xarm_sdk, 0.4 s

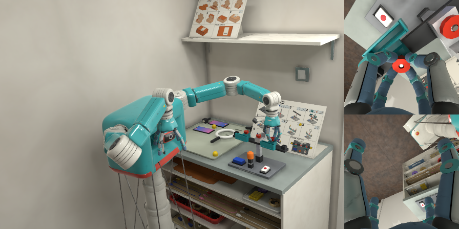R 285 -210 358, 0 0 -100, 0 100 0, 126, tips 0 -73 123, 72 0 123, 0 72 123, -72 0 123. L 543 355 184, 0 0 -100, -98 22 0, 21, tips 0 17 123, 17 0 123, 0 -17 123, -17 0 123. Base. Camera 1040 -1264 961, -53 78 -34, 84 53 -11
right.set_servo_cartesian([284.9, -209.6, 358.5, -180.0, -0.1, 180.0])
right.set_gripper_position(850)
right.move_thumb(0.0, -72.6, 123.2)
right.move_index(72.4, 0.0, 123.3)
right.move_middle(0.0, 72.4, 123.3)
right.move_ring(-72.4, 0.0, 123.3)
left.set_servo_cartesian([542.9, 355.0, 183.5, -179.9, 0.0, -102.7])
left.set_gripper_position(138)
left.move_thumb(0.0, 16.6, 122.8)
left.move_index(17.2, 0.0, 122.7)
left.move_middle(0.0, -17.3, 122.7)
left.move_ring(-16.8, 0.0, 122.9)
base.move(0.0, 0.0, 0.0)

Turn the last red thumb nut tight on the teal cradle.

right.set_servo_cartesian([285.0, -209.6, 358.4, -180.0, -0.1, 180.0])
left.set_servo_cartesian([543.2, 354.4, 183.6, -179.9, 0.0, -95.6])
left.set_gripper_position(193)
left.move_thumb(0.0, 21.3, 122.2)
left.move_index(21.6, 0.0, 122.4)
left.move_middle(0.0, -20.8, 123.0)
left.move_ring(-21.2, 0.0, 122.5)
base.move(-0.1, 0.0, 0.0)
